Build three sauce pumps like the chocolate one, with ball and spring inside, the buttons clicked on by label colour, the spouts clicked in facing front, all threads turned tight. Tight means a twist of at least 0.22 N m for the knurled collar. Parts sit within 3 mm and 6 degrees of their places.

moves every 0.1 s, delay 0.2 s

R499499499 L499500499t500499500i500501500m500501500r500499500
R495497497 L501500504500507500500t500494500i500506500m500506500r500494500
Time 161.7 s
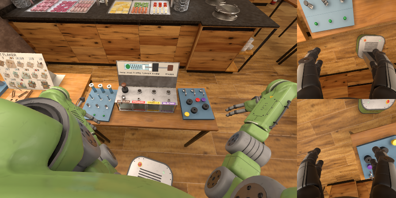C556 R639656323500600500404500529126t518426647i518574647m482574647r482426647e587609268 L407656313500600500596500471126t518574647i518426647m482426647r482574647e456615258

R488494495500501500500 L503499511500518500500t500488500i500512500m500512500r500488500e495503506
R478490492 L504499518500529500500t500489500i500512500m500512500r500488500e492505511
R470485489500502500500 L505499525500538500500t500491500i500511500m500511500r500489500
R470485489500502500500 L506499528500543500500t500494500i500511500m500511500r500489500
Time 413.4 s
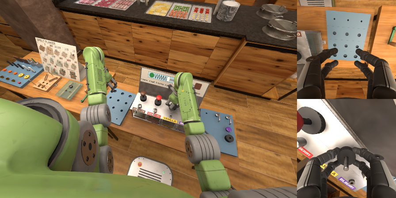C556 R543667346500600500592500539028t519477646i518522646m482523646r482478646e548612269 L433650372500600500405500532044t518530646i518470647m482470647r482530647e448604298

R500499499500554500500t500513496i500482494m500480493r500519493
R500499499500555500500t500515495i500479493m500478492r500522492
R500499499500555500500t499515494i500478491m500477491r500523491
R501499499500555500500
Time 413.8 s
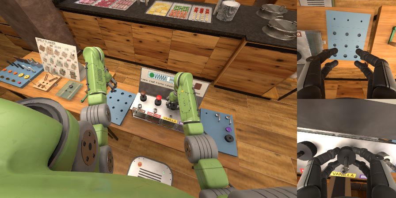C556 R543667346500600500593500462028t519478646i518522646m482523646r482478646e548615269 L433650372500600500405500532044t518530646i518470647m482470647r482530647e448604298

R501499499500555500500
R500499499500555500500
R500498499500555500500
R500498499500556500500
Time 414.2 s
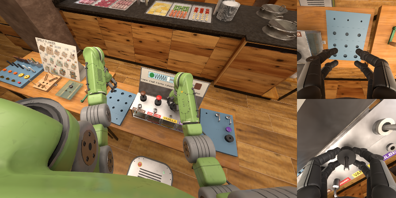C556 R543667346500600500534500406027t519478645i518522646m482523646r482478646e548619270 L433650372500600500405500532044t518530646i518470647m482470647r482530647e448604298

R500499499500555500500
R500498499500555500500
R500498499500555500500
R501498499500555500500
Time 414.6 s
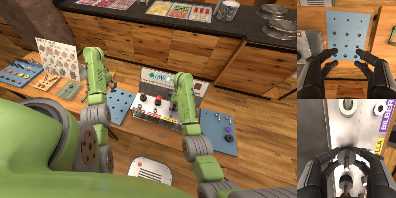C556 R543667346500600500452500412027t519478645i518521646m482523646r482478646e548622271 L433650371500600500405500532044t518530646i518470647m482470647r482530647e448604297

R501498499500555500500
R500499499500555500500
R500498499500555500500
R501498499500555500500
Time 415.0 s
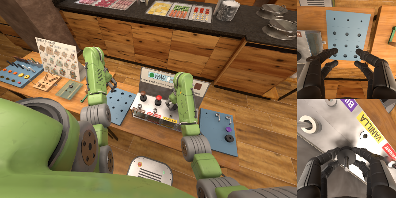C556 R543667346500600500403500476027t519478645i518521646m482523646r482478646e548626272 L433650371500600500405500532044t518530646i518470647m482470647r482530647e448604297

R501498499500555500500
R501498499501555500500
R501498499501555500500
R501498499500556500500
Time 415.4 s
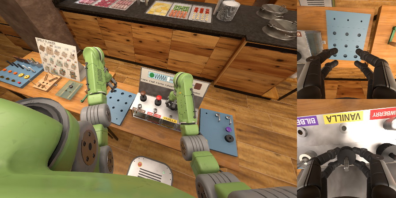C556 R543667346500600500417500556027t519478645i518521646m482523646r482478646e548628272 L433650371500600500405500532044t518530646i518470647m482470647r482530647e448604297

R501498499500556501500i501478492m501476491r501522492
R501498499500555500500i501478492m501477491r501522492e500500503
R501498499500555500500i501478492m501477491r501522492e500497502
R501498499501555500500i501479492m501477491r501522491
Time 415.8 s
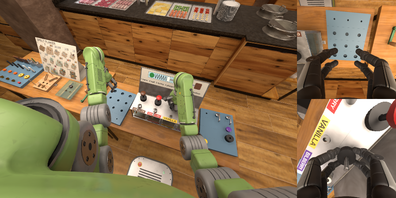C556 R543667346500600500487500599027t519478646i518521646m482522646r482478646e548630273 L433650371500600500405500532044t518530646i518470647m482470647r482530647e448605297

R501498499501554500500i501479492m501477491r501522491
R501498499500550500500i501479492m501477491r501522491
R501498499500540500500i501479492m501477491r501522491
R500498499500525500500i501479492m501477491r501522491
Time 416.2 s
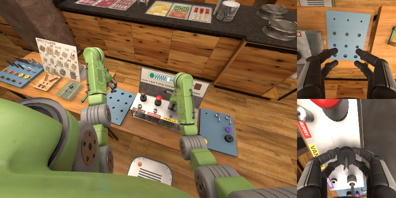C556 R543668346500600500562500578027t519478646i518521646m482522646r482478646e548632273 L433650371500600500405500532044t518530646i518470647m482470647r482530647e448605297

R500498499500512500500i501479492m501477491r501522491
Ri501479492m501477491r501522491
Rt499510497i502486495m502484495r502515495
Ri502486496m502484495r502515495
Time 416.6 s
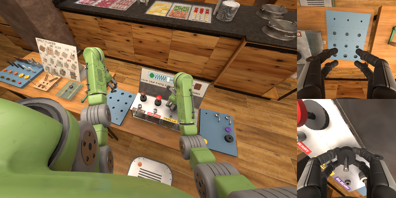C556 R543668346500600500579500561027t519478646i518521646m482522646r482478646e547632274 L433650371500600500405500532044t518530646i518470647m482470647r482530647e448605297

Ri502485495m502483494r502516494
Rt500506498i501492497m501491497r501509497
Rt500501500i500499500m500499500r500501500
Rt500499500i500501500m500501500r500499500
Rt500499500i500501500m500501500r500499500
Rt500498500i500502500m500502500r500499500
Rt500498500r500498500
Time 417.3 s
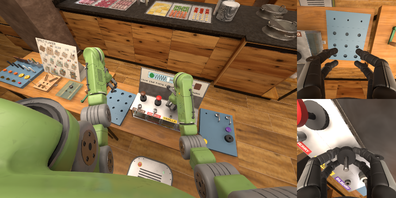C556 R543668346500600500579500561032t519476646i518523646m482525647r482476647e547632274 L433650372500600500405500532044t518530646i518470647m482470647r482530647e448605297

R501499499500491500500i500502499m500502499r500499499
R501499498500476500500r500499499
R501500498500462500500m500501500
R501500498500453500500t500501499
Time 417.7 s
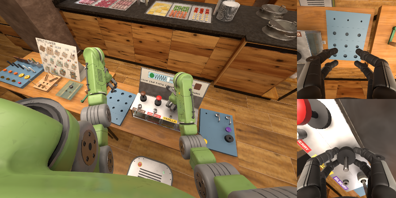C556 R543667346500600500568500574035t519474646i518525646m482526646r482474646e548632274 L433650371500600500405500532044t518530646i518470647m482470647r482530647e448605297

R501499499500449500500
R501499499500448500500t500499500i500501501r500499500
R501499498500450500500i500502501
R501500498500454500500
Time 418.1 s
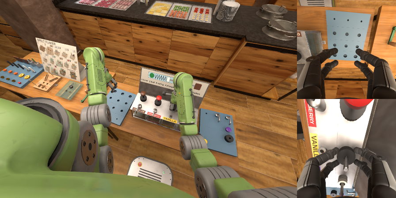C556 R543668346500600500499500600035t519474645i518526646m482527646r482473646e548630273 L433650371500600500405500532044t518530646i518470647m482470647r482530647e448605297

R500500499500464500500m500501500
R500499499500478500500
R501499499500489501500t499499500
hold
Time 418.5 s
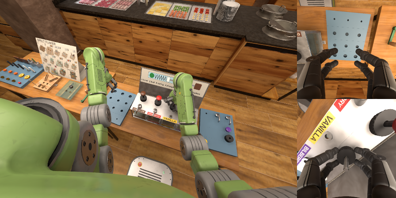C556 R543668346500600500448500585038t519473646i518527646m482527646r482473646e548629273 L433650372500600500405500532044t518530646i518470647m482470647r482530647e448605297

hold
hold
Rt500504500i500496500m500495500r500504500
Rt500510500m500490500r500509500
Ri500496500m500496500r500505500
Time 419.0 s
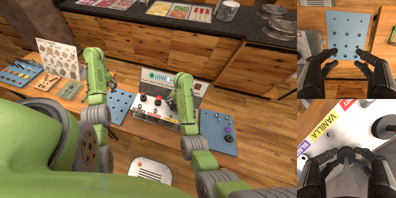C556 R543668346500600500445500584038t518473646i518527646m482527646r482473646e548629273 L433650371500600500405500532044t518530646i518470647m482470647r482530647e448605297

Rt500497500i500496500m500501500r500499500
R500499499t500505498i500491498m500491497r500507498
Rt500512496i500481494m500480493r500517494
Rt500519493i500475490m500474490r500525490
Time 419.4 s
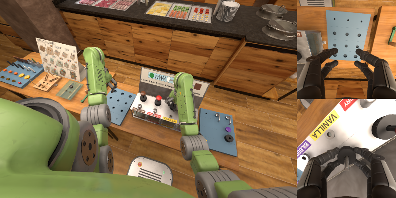C556 R543668346500600500445500584034t518475646i518524647m482524646r482476646e548629273 L433650372500600500405500532044t518530646i518470647m482470647r482530647e448605298

Rr500524491
R500498498501506500500i500478491m500478492
R500498498501517500500
R500498499500527500500i500477491
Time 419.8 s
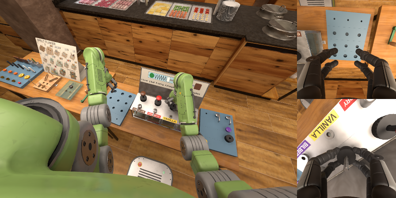C556 R543668346500600500448500585029t519477646i518522646m482521646r482479646e548629272 L433650371500600500405500532044t518530646i518470647m482470647r482530647e448605297

R500498499500533500500
R500498499500535500500
R500498499500536500500
R500498499500535500500
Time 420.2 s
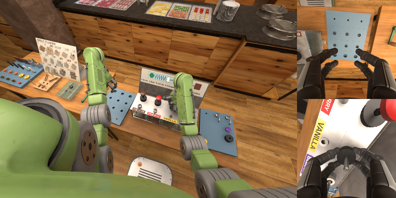C556 R543668346500600500492500600029t519477646i518522646m482521646r482479646e548630273 L433650371500600500405500532044t518530646i518470647m482470647r482530647e448605297

R500498499501533500500
R500498499501526500500
R500498499500517500500
R500497499500509500500
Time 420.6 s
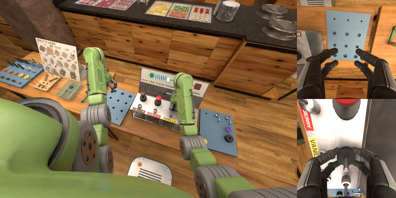C556 R543668346500600500537500593027t518477646i518521646m482521646r482479646e547632273 L433650371500600500405500532044t518530646i518470647m482470647r482530647e448605297

R500497499500505500500
hold
hold
Rt500508497i500489496m500488496r500511496
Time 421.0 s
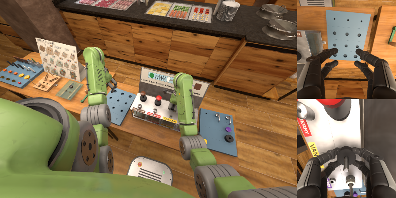C556 R543668346500600500543500590027t518477646i518521646m482521646r482479646e547632273 L433650371500600500405500532044t518530646i518470647m482470647r482530647e448605297

R500498499500501500500t500499500i500499500m500499500r500501500
R500498499500502500500i500501500m500501500r500499500
Rt500499500i500502500m500501500r500499500
Rt500499500i500502500m500502500r500499500
R500497499500499500500t500498500i500502500m500502500r500498500
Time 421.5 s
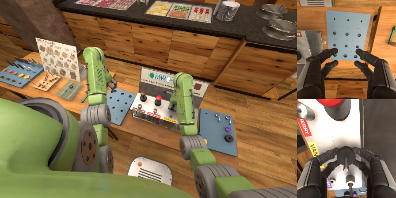C556 R543668346500600500544500590032t518475646i518523646m482523646r482476646e547632273 L433650371500600500405500532044t518530646i518470647m482470647r482530647e448605297

R500490499500491500500t500494500i500508500m500507500r500493500
R501482499500481500500i500508500r500492500
R501474498500471500500t500497501i500506500r500494500
R504470497500466500500i500502500r500498500
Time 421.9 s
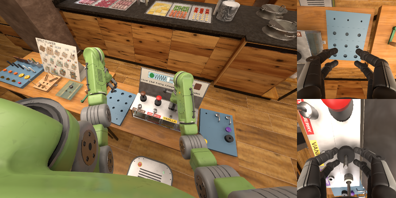C556 R543664346500600500530500595043t518470646i518529646m482529646r482471647e547629274 L433650371500600500405500532044t518530646i518470647m482470647r482530647e448605297

R516474492500471500500
R531481488500480500500r500501500
R545484485500485500500
R554485482500485500500
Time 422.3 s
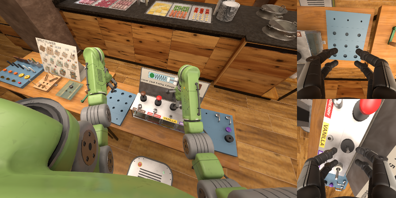C556 R550653344500600500489500599046t518469647i518531646m482531646r482468647e551619271 L433650371500600500405500532044t518530646i518470647m482470647r482530647e448605297

R558487479500485500500
R557490477499485499500
R553499473499485499500
R547510469500485499500
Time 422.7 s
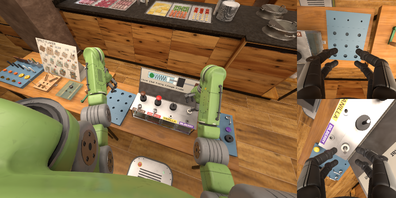C556 R573648335500600500466500594046t518469647i518531646m482531646r482469647e558613264 L433650372500600500405500532044t518530646i518470647m482470647r482530647e448605298

R534525466500485499500
R522538463500485499500
R515546461500485499500
R513547461499485499500
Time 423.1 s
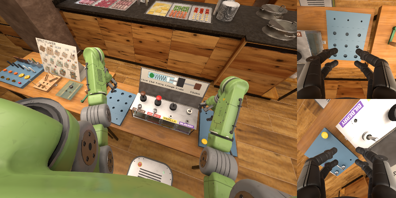C556 R589658321500600501445499584046t518469647i518531646m482531646r482469647e560620253 L433650372500600500405500532044t518530646i518470647m482470647r482530647e448605298

R512547462499486500500
R511545464500487500500
R509536470500489500500
R507526477500492499500
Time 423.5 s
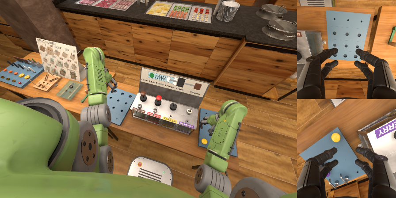C556 R594679305499600500428499570046t518469647i518531646m482531646r482469647e556630239 L433650372500600500405500532044t518530646i518470647m482470647r482530647e448605298

R504515486500495499500
R502508493
R501503497500499500500
hold
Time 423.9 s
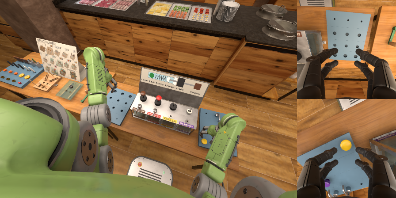C556 R596687298500600500423500563046t518469647i518531646m482531646r482469647e553633235 L433650372500600500405500532044t518530646i518470647m482470647r482530647e448605298

hold
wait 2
R500507499
R500515500
R500517500
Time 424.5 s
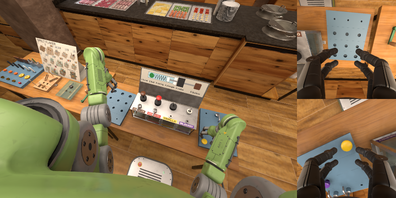C556 R597687298500600500422500563046t518469647i518531646m482531646r482469647e553633235 L433650372500600500405500532044t518530646i518470647m482470647r482530647e448605298

R500516499
R500511499
R500506499
hold
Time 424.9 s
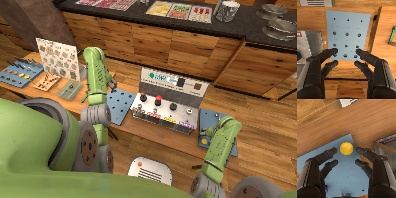C556 R596695298500600500422500563046t518469647i518531646m482531646r482469647e553635234 L433650372500600500405500532044t518530646i518470647m482470647r482530647e448605298

hold
hold
Rt500506500i500495500m500495500r500506500
Ri500490500m500490500r500510500
Rt500506500i500495500m500495500r500505500
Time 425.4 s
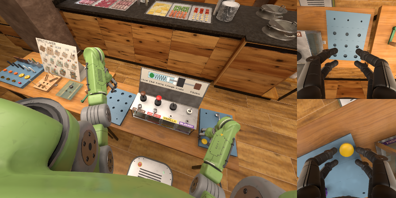C556 R596696298500600500422500563045t518470647i518531646m482531646r482469647e553635234 L433650372500600500405500532044t518530646i518470647m482470647r482530647e448605298

Rt500505500i500495500m500495500r500505500
Rt500504499i500496499m500496499r500504499
Rt500510497i500486496m500487496r500513496
Rt500515494i500476491m500479492r500521492
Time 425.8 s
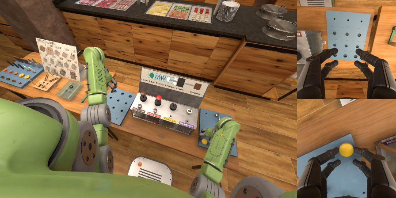C556 R596696298500600500422500563033t518476647i518525647m482523646r482477647e553635234 L433650372500600500405500532044t518530646i518470647m482470647r482530647e448605298

Rt500517493i500474490m500480491r500521491
Rt500519493i500473490m500485494r500515494
R500498500t500517494i500475491m500494498r500506498
R499488502500499500500t500515495i500477493m500496500r500504500
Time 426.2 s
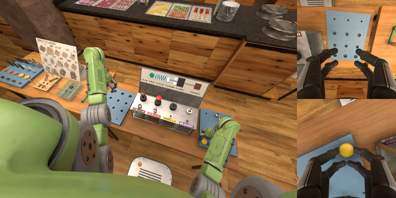C556 R596696298500600500422500563030t518478646i518524646m482506640r482494640e553635234 L433650372500600500405500532044t518530646i518470647m482470647r482530647e448605298

R499475505t500513496i500480494m500499500r500501500
R497460511500497500500t500511497i500483495m500501501r500499501
R495448518500495500500t500509498i500487497m500504502r500496502
R494441522500495500500t500507498i500490497m500507502r500493502
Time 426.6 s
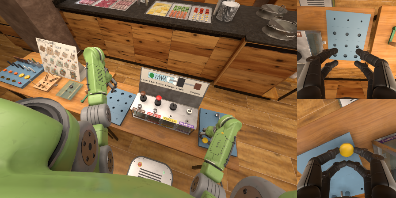C556 R596688300500600500421500562030t518477646i518524647m482507642r482494642e554633236 L433650372500600500405500532044t518530646i518470647m482470647r482530647e448605298

R494440523500495500500t500506499i500492498m500508503r500492503
R493440525500494500500t500505498i500493498m500507502r500493502
R492444527499494501500t500504499i500494499m500505502r500495502
R490459537499494501500m500504501
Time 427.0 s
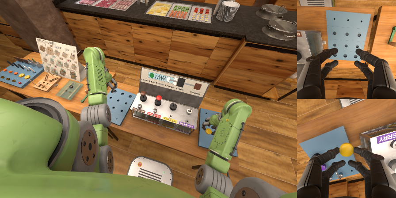C556 R593663310501600501417500555031t518477647i518524647m482514644r482487644e559621246 L433650372500600500405500532044t518530646i518470647m482470647r482530647e448605298

R485476547500494500500t500507498i500490497m500498499r500502499
R472490548501494500500t500511497i500484495m500492497r500508497
R460498544501494500500t500512497i500483495m500491497r500509497
R449502536501494500500i500483495m500493498
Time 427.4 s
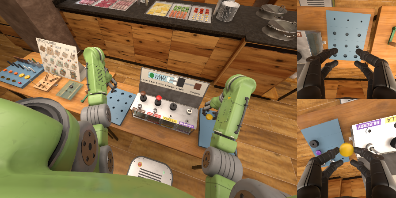C556 R587647328500600499412501547031t518477647i518524647m482516645r482485645e561611262 L433650372500600500405500532044t518530646i518470647m482470647r482530647e448605298

R443503529501494500500t500510497i500486496m500499500r500501500
R443503527501494501500t500508497i500489497m500504501r500496501
R446504528501495501500t500506498i500491498m500506502r500494502
R456503526501496501500t500505498i500493498m500507502r500493502
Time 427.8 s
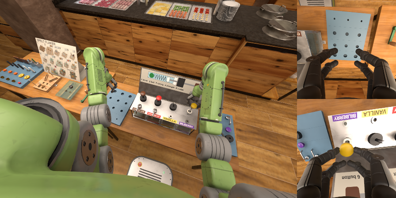C556 R565648343501600499408501539031t518477647i518524647m482509643r482491643e555611273 L433650371500600500405500532044t518530646i518470647m482470647r482530647e448605297

R469502521501496501500t500504499i500494498m500506502r500494502
R481502513
R491501506t500507498i500490497m500499500r500501500
Rt500511497i500484496m500492498r500507498
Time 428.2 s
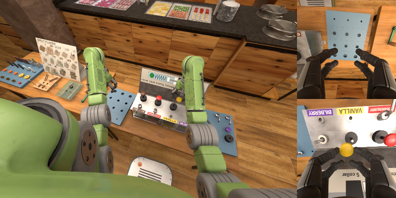C556 R548649354500600499406500533032t518477647i518524647m482516645r482484645e549611281 L433650371500600500405500532044t518530646i518470647m482470647r482530647e448605297

Rt500514496i500481494m500488496r500511496
Rt500513496m500491497
Rt500510497i500486496m500499499r500501499
R500500498t500506498i500490497m500507502r500494502
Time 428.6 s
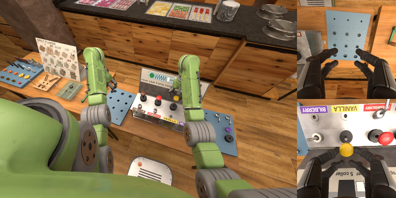C556 R546649355500600500406500533030t518477647i518524647m482509643r482491643e549611282 L433650371500600500405500532044t518530646i518470647m482470647r482530647e448605297

R499500494t500505499i500492498m500508503r500492503
R498500489t500504499i500493499m500508503r500492503
R497501486i500494499m500506502
R497502486i500495499r500496501e499500489 Le500501501
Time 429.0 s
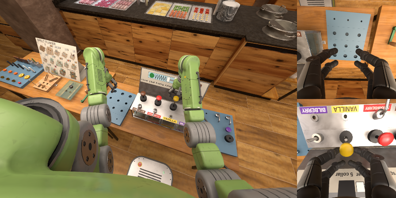C556 R546650354500600500406500533031t518477647i518524647m482514644r482487644e549612280 L433650371500600500405500532044t518530646i518470647m482470647r482530647e448605297

R498503491t500504499m500503501e499498493 Le500502502
R499504497m500501500e499500499
R500507499t500506498i500491497m500498499r500502499e500501500 Le500502502
R501507500t500508498i500489497m500495499r500504499
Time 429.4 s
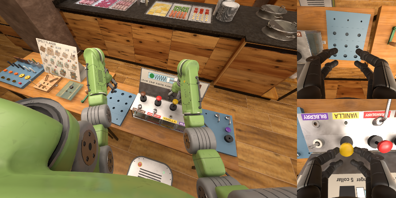C556 R544652350500600500406500533032t518476647i518524647m482518646r482482646e548613277 L433651372500600500405500532044t518530646i518470647m482470647r482530647e448606298

R501504499m500495498r500505498
Rt500510497i500487496m500494498r500506498
Rt500508497i500489497m500498499r500502499
Rt500506498i500491498m500502501r500499501
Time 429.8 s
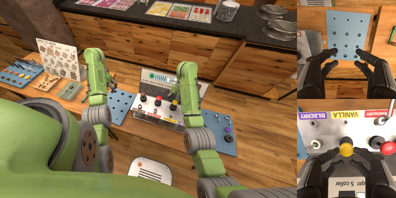C556 R544654350500600500406500533031t518477647i518524647m482514644r482486644e548614276 L433651371500600500405500532044t518530646i518470647m482470647r482530647e448607297

Rt500504499i500494499
R501500499500499500500t500502500i500498500m500501500r500499500
Rt500499500i500500499m500499499r500501499
Rt500499500i500501500m500500499r500500499
